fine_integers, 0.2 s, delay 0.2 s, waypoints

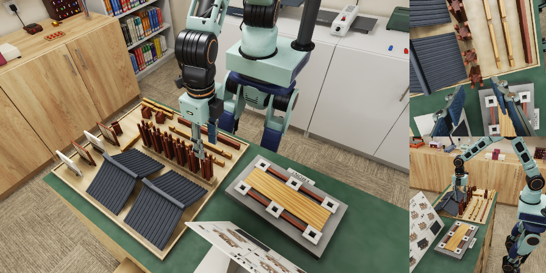R 517 95 179, -1 1 -100, -100 -2 1, 51. Base. Camera 877 382 691, -54 -43 -72, -58 81 -6
51693,9469,17854,22408,-21979,-179,5052,0,0,0

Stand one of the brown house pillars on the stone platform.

51831,9253,13839,22515,-21871,-88,5053,-52,-6,1
